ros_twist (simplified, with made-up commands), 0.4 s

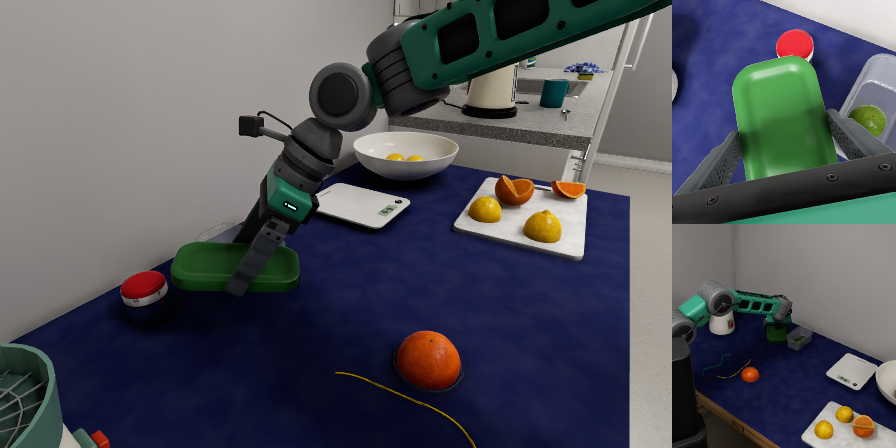R 369 -612 99, 55 -19 -81, -33 -94 0, 97. Camera 457 -169 388, -42 -77 -47, -87 49 -2

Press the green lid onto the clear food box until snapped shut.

twist: {linear: {x: -0.031, y: -0.094, z: 0.028}, angular: {x: -0.05, y: -0.09, z: -0.71}}
gripper: {position: 0.087}
